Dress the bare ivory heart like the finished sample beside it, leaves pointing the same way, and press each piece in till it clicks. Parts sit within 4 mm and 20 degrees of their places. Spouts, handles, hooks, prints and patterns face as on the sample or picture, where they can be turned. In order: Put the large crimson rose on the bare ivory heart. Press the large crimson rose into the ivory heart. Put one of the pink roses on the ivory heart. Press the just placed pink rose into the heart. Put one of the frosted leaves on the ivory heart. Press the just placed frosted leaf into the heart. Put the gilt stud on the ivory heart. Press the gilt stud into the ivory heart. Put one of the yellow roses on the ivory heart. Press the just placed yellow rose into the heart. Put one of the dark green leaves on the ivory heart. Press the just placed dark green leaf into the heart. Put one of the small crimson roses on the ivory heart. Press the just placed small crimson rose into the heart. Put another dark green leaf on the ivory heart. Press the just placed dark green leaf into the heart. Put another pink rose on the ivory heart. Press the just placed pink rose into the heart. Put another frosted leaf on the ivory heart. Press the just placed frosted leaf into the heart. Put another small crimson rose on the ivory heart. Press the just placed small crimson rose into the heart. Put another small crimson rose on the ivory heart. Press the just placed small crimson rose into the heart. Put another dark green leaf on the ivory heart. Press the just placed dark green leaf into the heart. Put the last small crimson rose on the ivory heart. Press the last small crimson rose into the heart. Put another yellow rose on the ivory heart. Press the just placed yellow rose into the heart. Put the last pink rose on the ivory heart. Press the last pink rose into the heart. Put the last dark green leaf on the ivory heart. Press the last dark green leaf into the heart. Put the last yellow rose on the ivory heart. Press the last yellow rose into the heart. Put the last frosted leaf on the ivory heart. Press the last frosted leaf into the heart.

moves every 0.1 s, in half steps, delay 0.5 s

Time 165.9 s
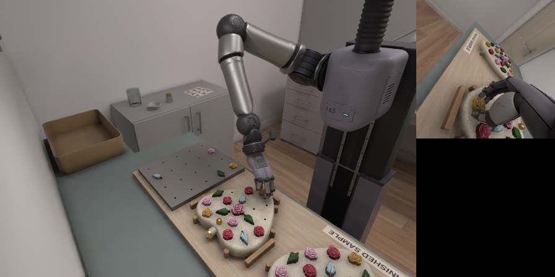C531 R536626383500600500526500404020t513522604i520556605m505554605r491536547e517524449

R508486475478500494500r500500505
R507496474480500495500r500499505
R506504478486500496500r500499504
R506510487r500499504
R503514495
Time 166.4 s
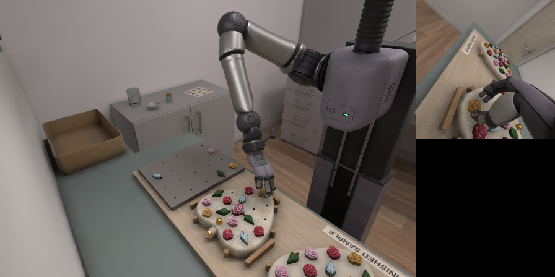C531 R536623382500600499526499404026t513520604i520559605m505558605r491536547e518522450

R501518498
R500522500
R501526498
R501526498
Rt500498501
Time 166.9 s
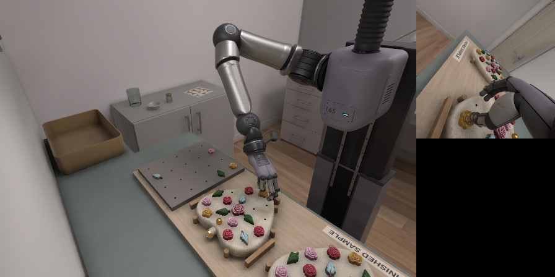C531 R537622377504599486526485405032t513517604i520562605m505562605r491534554e515531457

Rt500497502
hold
Rt500496502
R501522494501500498500t501495502i500501500m500501500
R502506492513500501500t501494502
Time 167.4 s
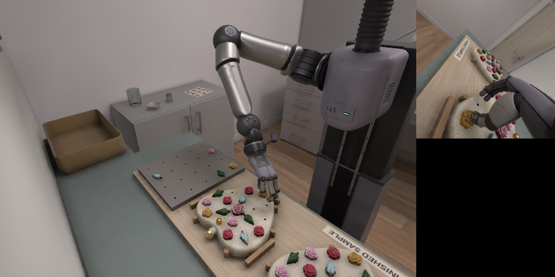C531 R537623377503599486526486405031t512518603i520562605m505562605r491534555e514532456

R501490494526498507500t501493502
R495484504524496507500
R485478524513492506500
R475484553503486502500t500501499
R463490576500482500500t500503499
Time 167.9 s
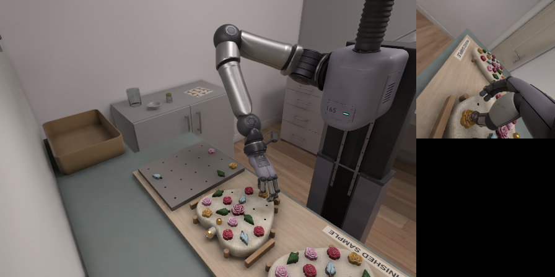C531 R537623377503599487526487404031t512519604i520562605m505562605r491534555e514531455

R450498594500478500500e505494576
R444500604500478500500
R440500611500476500500
R440498613500476500500
R438498617503478499500
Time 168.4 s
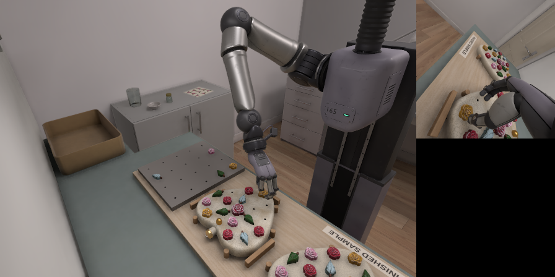C531 R535621381500600500531500405037t513513605i520563605m505563605r491534555e520519448

R438500617503478499500
R438500617502478501500e516506554
R438500617502476501500
R436502616502476501500
R437508614502476501500
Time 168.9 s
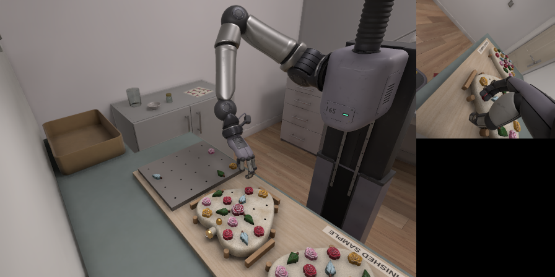C531 R523620403500600499546499411035t513515605i520563605m505563605r491534555e522519467

R442516607502478501500
R449520595502478501500
R461524572502480501500
R472522551502484501500
R486516527
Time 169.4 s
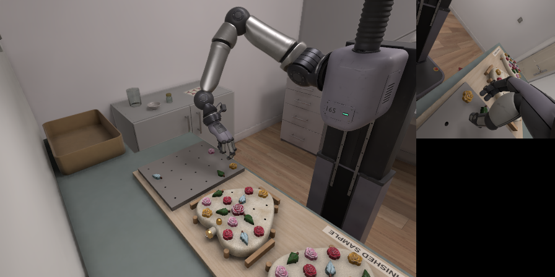C531 R509621429500600499561499421035t513515605i520563605m505563605r491534555e526521480

hold
hold
hold
R501512498
R499524497
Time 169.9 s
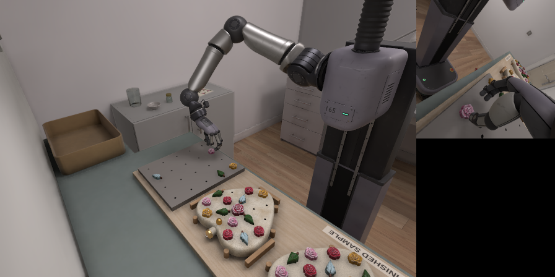C531 R498625448500600499572499431035t513515605i520563605m505563605r491534555e524528485

R499528497
R501522498t500504500i500496500m500496500
R501514498t500505500
Ri500495500m500496500
R501502498t499505500i500495500m500496500
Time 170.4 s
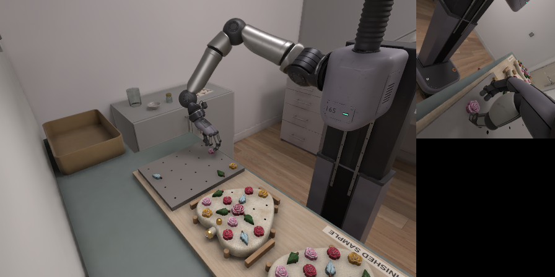C531 R498627449500600500574500432035t513515605i520563605m505563605r491534555e524529485

Rt499505500i500496500m500496500
Ri500497500m500496500
Rt500505499m500499500
R502494497t501510497i499496499m500498499r500500498
R504484498t501515496i499494498m500496498
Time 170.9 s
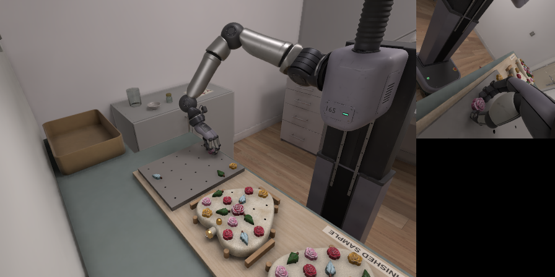C531 R497631449500600500573500432027t513519605i520558605m505559605r491534555e522533484

R503472499500508500500t501513496m500495498r500500497
R503464499500520500500t501513497i498491498m500493498
R503456495500532500500r500500498
R505454489500540500500r500500498
R506456478501544498500t501511497i499493498m500496498r500500498
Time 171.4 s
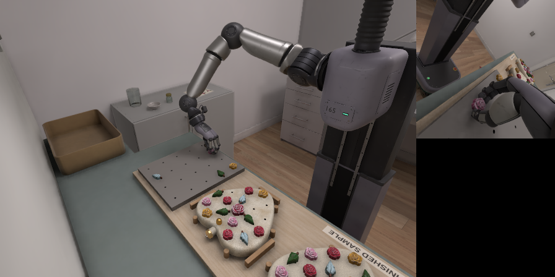C531 R497631449500600500573500432021t513523604i520556605m505556605r491534555e522532484

R509464470501546498500t501510497m500497499r500500498
R511474460500548500500t500509498i499494498r500501498
R513482456500548500500r500501498
R512490453500548500500r500501498
R513494452500546500500
